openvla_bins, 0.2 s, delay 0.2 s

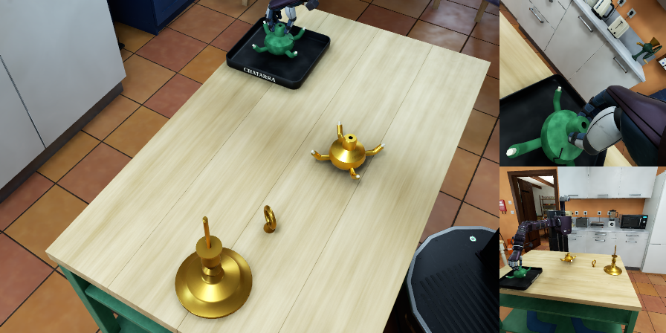R 79 -359 1261, 0 62 79, -94 -26 20, 20, tips 14 23 104, 16 56 105, 3 55 106, -11 49 102, -24 51 92. Base. Camera 836, -1 -63 -77

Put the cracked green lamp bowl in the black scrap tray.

128 129 129 128 128 128 16 127 117 133 128 135 131 128 132 130 128 128 128 128 128 128 128 128 128
